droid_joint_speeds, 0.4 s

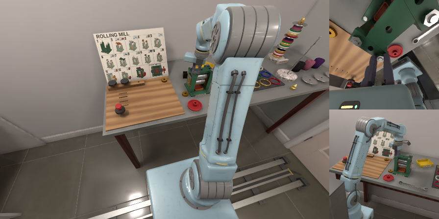R joints 14 22 -5 92 -20 78 172, 533 -149 162, 0 1 -100, -55 -84 0, 16. Torso joints 375. Base. Camera 14 166 557, 61 -16 -78, -25 -97 0

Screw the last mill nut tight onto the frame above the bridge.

[-0.01, 0.00, -0.01, 0.01, 0.01, -0.01, 0.02, 0.64, 0.000, 0.000, 0.000, 0.000]
